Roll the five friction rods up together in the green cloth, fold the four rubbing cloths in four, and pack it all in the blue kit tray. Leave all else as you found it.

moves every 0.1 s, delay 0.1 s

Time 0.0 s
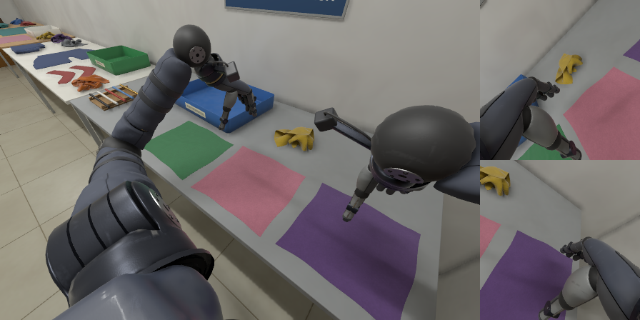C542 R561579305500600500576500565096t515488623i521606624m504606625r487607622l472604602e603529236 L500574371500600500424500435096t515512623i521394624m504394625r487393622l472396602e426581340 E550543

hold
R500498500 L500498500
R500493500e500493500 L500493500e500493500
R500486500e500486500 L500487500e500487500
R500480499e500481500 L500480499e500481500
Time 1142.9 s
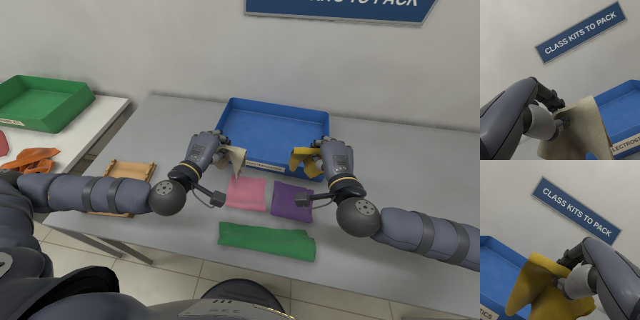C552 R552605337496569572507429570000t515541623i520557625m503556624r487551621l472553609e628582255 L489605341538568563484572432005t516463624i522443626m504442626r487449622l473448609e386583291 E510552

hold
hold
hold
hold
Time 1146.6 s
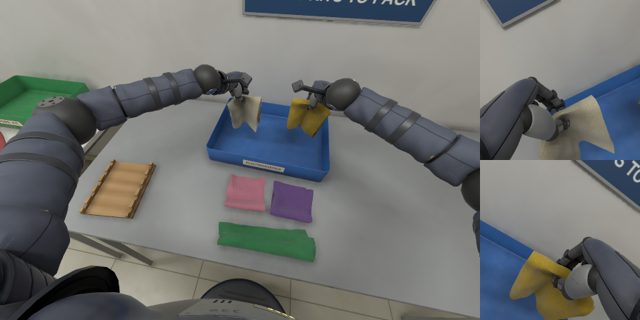C552 R561605392494595530523472593000t515541623i520557625m503556624r487551621l472553609e607570289 L504605404533592520477528407006t516464624i522444626m504443625r487450622l473448609e420563321 E510552

R508511527494500502500 L507512529494500501500e534496510
R507515525495500501500 L507514527495500501500
R506518523496500501500 L506517525496500501500
R505522520497500501500 L504522521497500501500
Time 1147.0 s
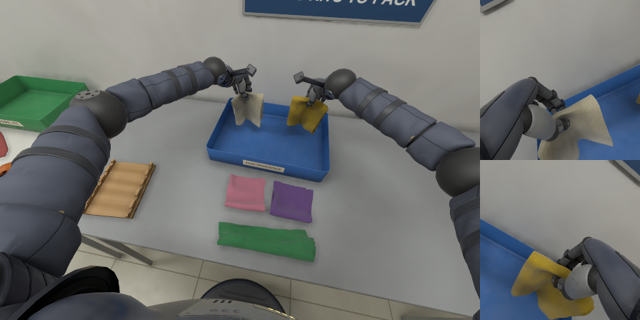C552 R563612403491597522524481595000t515541623i520557625m503556624r487551621l472553609e597569295 L508612416532594512476520405006t516464624i522444626m504443625r487450622l473448609e435564325 E510552

R505523516 L504524518498499501500
R503519511499500500500 L503519513
R502513506 L502513507
R501505502 L499506503500500500500
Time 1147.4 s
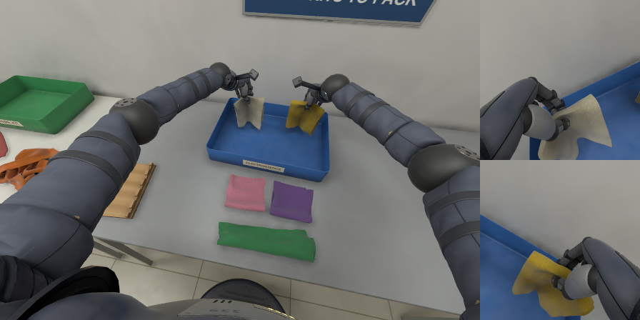C552 R565621408491598520523483596000t515541623i520557625m503556624r487551621l472553609e589572298 L509620421531595510476518404006t516464624i522444626m504443625r487450622l473448609e448568325 E510552

hold
hold
hold
hold
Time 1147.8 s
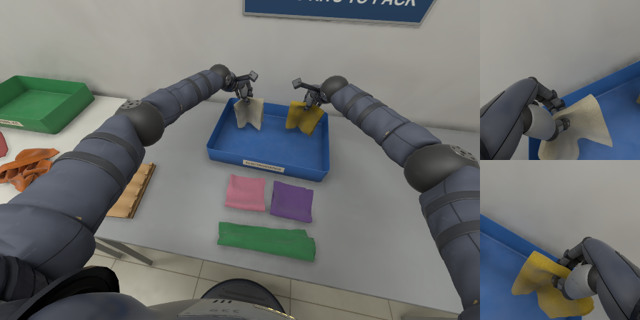C552 R565621408491598520523483596000t515541623i520557625m503556624r487551621l472553609e590572299 L509621422531595510476518405006t516464624i522444626m504443625r487450622l473448609e449569325 E510552

hold
L500499499
L501499499
R501500500
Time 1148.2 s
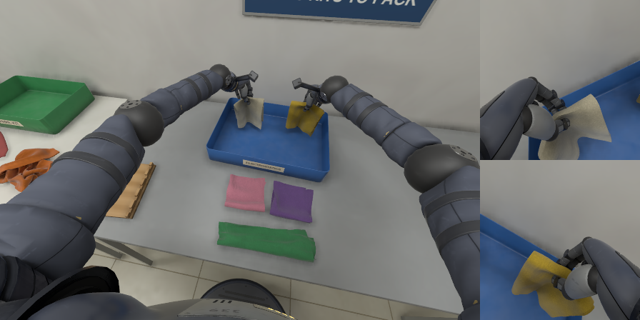C552 R565621408491598520524483596000t515541623i520557625m503556624r487551621l472553609e590572298 L509621422531595510476518405006t516464624i522444626m504443625r487450622l473448609e448569325 E510552

R501500500
hold
hold
hold
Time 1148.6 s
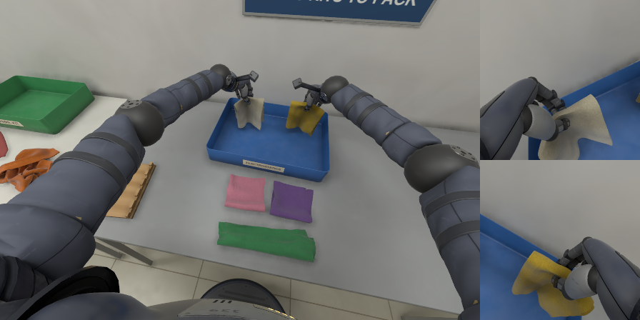C552 R565621408491598520524483596000t515541623i520557625m503556624r487551621l472553609e589572298 L509621422531595510476518404006t516464624i522444626m504443625r487450622l473448609e449569325 E510552

hold
hold
hold
hold
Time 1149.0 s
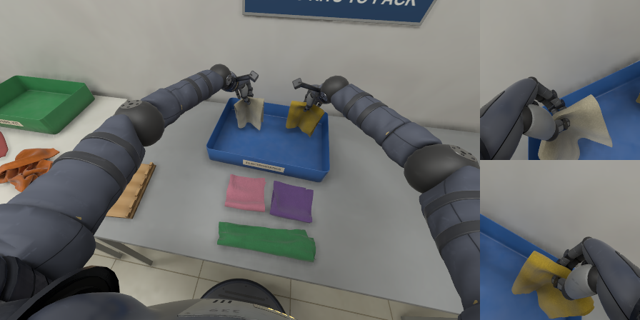C552 R565621408491598520524483596000t515541623i520557625m503556624r487551621l472553609e589572298 L509621422531595510476518405006t516464624i522444626m504443625r487450622l473448609e449569325 E510552

hold
hold
hold
hold
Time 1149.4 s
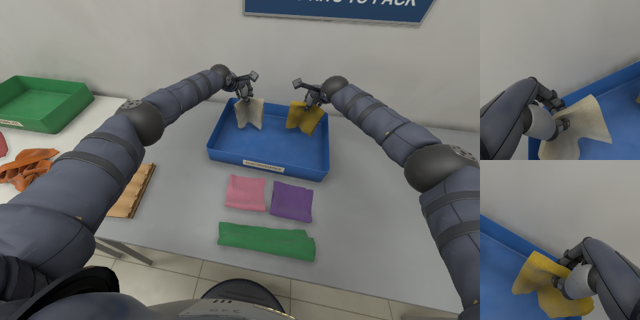C552 R565621408491598520524483596000t515541623i520557625m503556624r487551621l472553609e590572298 L509621422531595510476518405006t516464624i522444626m504443625r487450622l473448609e449569325 E510552

hold
hold
hold
hold
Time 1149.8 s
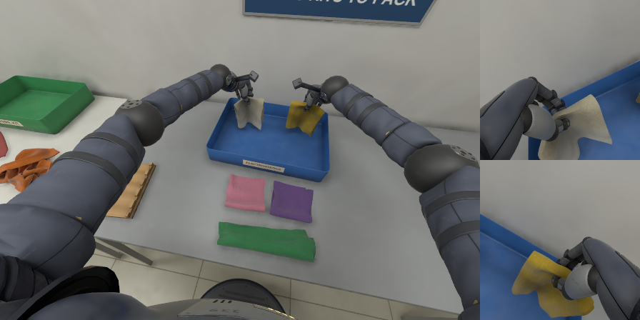C552 R565621408491598520524483596000t515541623i520557625m503556624r487551621l472553609e590572298 L509621422531595510476518405006t516464624i522444626m504443625r487450622l473448609e449569325 E510552

hold
hold
hold
hold
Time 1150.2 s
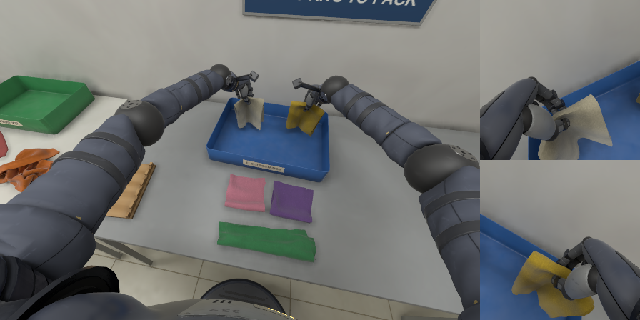C552 R565621408491598520524483596000t515541623i520557625m503556624r487551621l472553609e590572298 L509621422531595510476518405006t516464624i522444626m504443625r487450622l473448609e449569325 E510552

hold
hold
hold
hold
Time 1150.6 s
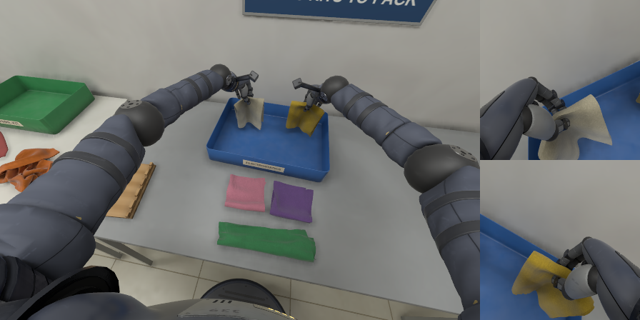C552 R565621408491598520524483596000t515541623i520557625m503556624r487551621l472553609e590572298 L509621422531595510476518405006t516464624i522444626m504443625r487450622l473448609e449569325 E510552

hold
R499503499 L499503498
R499508497 L499507497
R498512495 L498511496499500501500
R498513494 L498512495
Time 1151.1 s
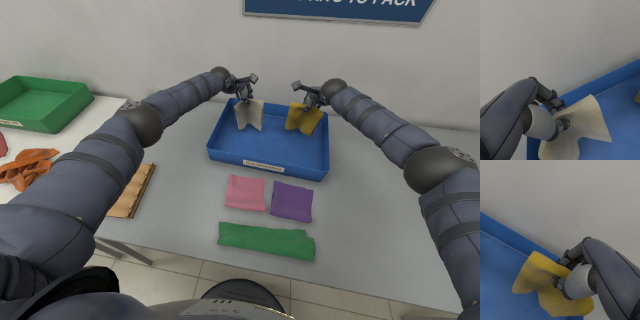C552 R565624407491598520524483596000t515541623i520557625m503556624r487551621l472553609e590574298 L509624421531595509476517404006t516464624i522444626m504443625r487450622l473448609e448570325 E510552

R498513493500501501500 L498512492500500500500
R498512491 L497511490
R496511489500500500500 L497510489
R496509488e510504493 L497509488
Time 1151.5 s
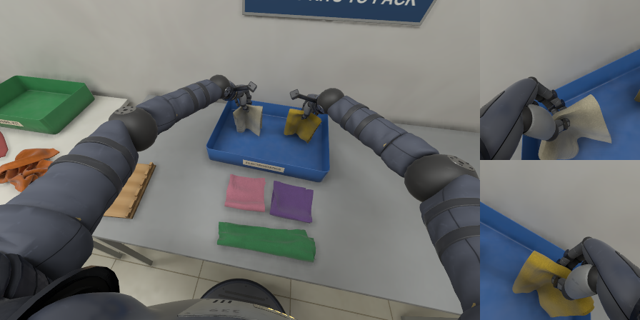C552 R563629404490597520524483595000t515541623i520557625m503556624r487551621l472553609e592577295 L508629417531595510476517404006t516464624i522444626m504443625r487450622l473448609e442573324 E510552

R497509487e511503493 L497508487e483499499
R497508487501500500500 L496508486500500500500
R497508487 L496506487501500500500
R496508486 L496507487
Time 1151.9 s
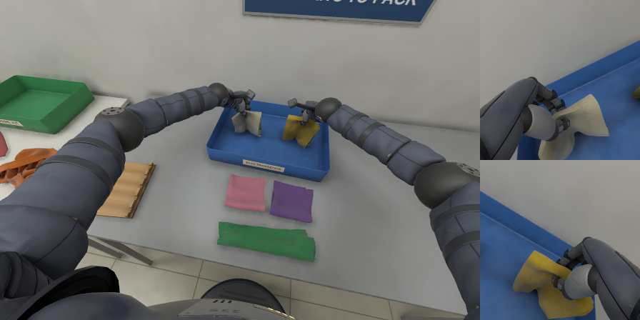C552 R562633398491597521524481595000t515541623i520557625m503556624r487551621l472553609e597579292 L506632411531595510476518405006t516464624i522444626m504443625r487450622l473448609e435573323 E510552

R496508486 L497507487
R497508487 L497508486
R497508488501500500500 L497508487
R496509487 L497508487501500499500
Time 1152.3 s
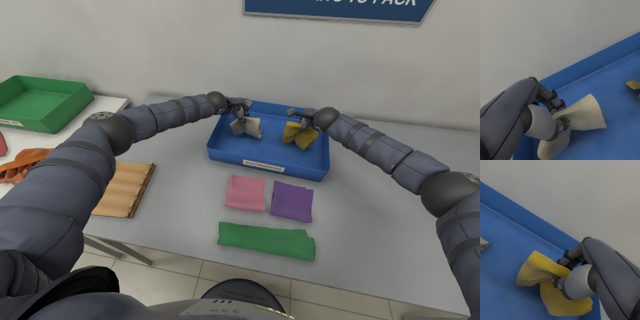C552 R561636392491597522524481595000t515541623i520557625m503556624r487551621l472553609e600582289 L505635406531595511476518405006t516464624i522444626m504443625r487450622l473448609e429575322 E510552

R496509487 L497508487
R497508487501500499500 L497508487501500500500
R497509487 L496507488
R497509487 L497508487501500500500
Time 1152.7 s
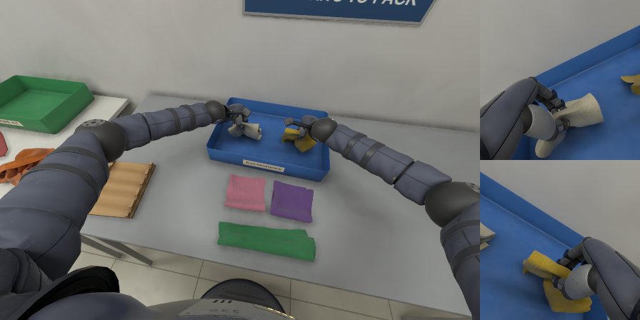C552 R559640387491597523524479595000t515541623i520557625m503556624r487551621l472553609e603585286 L503639400531594512477520405006t516464624i522444626m504443625r487450622l473448609e424578319 E510552

R497509487501500500500 L497507487
R497508487e505504493 L497508487
R496509487e505503494 L496508488501501499500
R496508488501500500500 L496509487
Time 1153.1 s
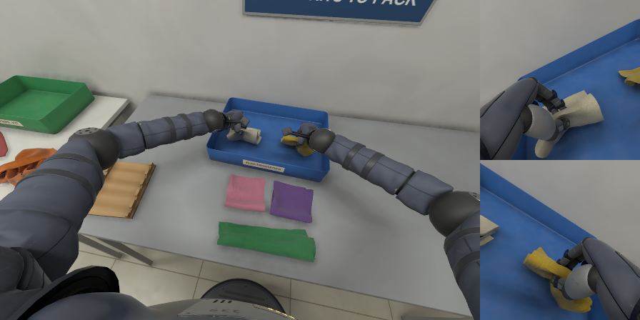C552 R558644381491597524524478595000t515541623i520557625m503556624r487551621l472553609e605588283 L502642395532594514476522405006t516464624i522444626m504443625r487450622l473448609e420582316 E510552

R497509488 L497508487
R497508487 L497508487
R496508487 L497508487501500500500e492505494
R497508487 L497508487
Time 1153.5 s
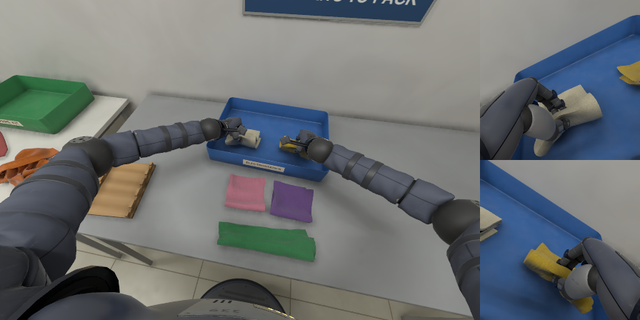C552 R556648376491596525524477594000t515541623i520557625m503556624r487551621l472553609e606590279 L501646389532594515476523406006t516464624i522444626m504443625r487450622l473448609e416585314 E510552

R497509487501500499500 L496508488
R497508488 L497508488
R497507490 L498506491
R498504494 L498504494500500500500
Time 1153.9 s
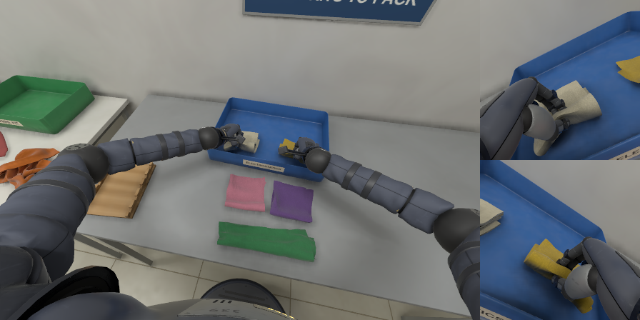C552 R555651371492596526524476594000t515541623i520557625m503556624r487551621l472553609e607593277 L500649385532593515476523406006t516464624i522444626m504443625r487450622l473448609e414588311 E510552

R499502497 L499502497
hold
hold
hold
R501500500497500500500t502513495i500490497m501496499l500501500 L501500499498499502500t501481493i498511496
